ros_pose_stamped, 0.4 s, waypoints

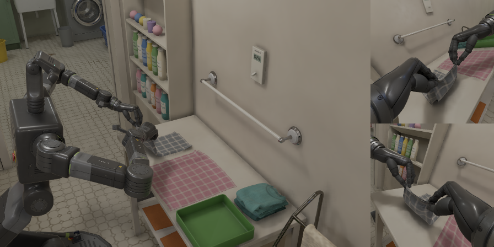R 502 26 869, 23 53 -82, 77 41 48, 0, tips 16 39 125, 21 51 126, 9 51 127, -13 46 121, -28 49 109. L 502 147 869, 23 -53 -82, -77 41 -48, 0, tips 16 -39 125, 22 -50 126, 2 -47 125, -13 -47 121, -27 -49 109. Base. Camera 9 -1461 1841, 37 78 -50, 90 -44 -2
right_pose: {position: {x: 0.5024, y: 0.0264, z: 0.8693}, orientation: {x: -0.452, y: -0.840, z: -0.299, w: 0.025}}
right_gripper: {position: 0.0000}
right_thumb: {thumb_x: 0.0158, thumb_y: 0.0388, thumb_z: 0.1254}
right_index: {index_x: 0.0213, index_y: 0.0510, index_z: 0.1259}
right_middle: {middle_x: 0.0087, middle_y: 0.0510, middle_z: 0.1272}
right_ring: {ring_x: -0.0125, ring_y: 0.0464, ring_z: 0.1214}
right_little: {little_x: -0.0280, little_y: 0.0488, little_z: 0.1093}
left_pose: {position: {x: 0.5019, y: 0.1467, z: 0.8689}, orientation: {x: 0.451, y: -0.840, z: 0.300, w: 0.026}}
left_gripper: {position: 0.0000}
left_thumb: {thumb_x: 0.0155, thumb_y: -0.0389, thumb_z: 0.1251}
left_index: {index_x: 0.0217, index_y: -0.0505, index_z: 0.1257}
left_middle: {middle_x: 0.0024, middle_y: -0.0465, middle_z: 0.1251}
left_ring: {ring_x: -0.0125, ring_y: -0.0468, ring_z: 0.1214}
left_little: {little_x: -0.0272, little_y: -0.0489, little_z: 0.1091}
base: {forward: 0.0000, left: 0.0000, turn_left: 0.000}

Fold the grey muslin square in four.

right_pose: {position: {x: 0.5654, y: 0.0279, z: 0.8890}, orientation: {x: -0.482, y: -0.833, z: -0.246, w: 0.119}}
right_thumb: {thumb_x: 0.0188, thumb_y: 0.0729, thumb_z: 0.1090}
right_index: {index_x: 0.0188, index_y: 0.0314, index_z: 0.1168}
right_middle: {middle_x: 0.0050, middle_y: 0.0382, middle_z: 0.1209}
right_ring: {ring_x: -0.0126, ring_y: 0.0465, ring_z: 0.1215}
right_little: {little_x: -0.0279, little_y: 0.0488, little_z: 0.1093}
left_pose: {position: {x: 0.5678, y: 0.1500, z: 0.8908}, orientation: {x: 0.483, y: -0.831, z: 0.251, w: 0.115}}
left_gripper: {position: 0.0005}
left_thumb: {thumb_x: 0.0189, thumb_y: -0.0727, thumb_z: 0.1081}
left_index: {index_x: 0.0184, index_y: -0.0312, index_z: 0.1166}
left_middle: {middle_x: 0.0049, middle_y: -0.0382, middle_z: 0.1198}
left_ring: {ring_x: -0.0125, ring_y: -0.0474, ring_z: 0.1211}
left_little: {little_x: -0.0271, little_y: -0.0489, little_z: 0.1091}
base: {forward: 0.0003, left: 0.0000, turn_left: 0.000}
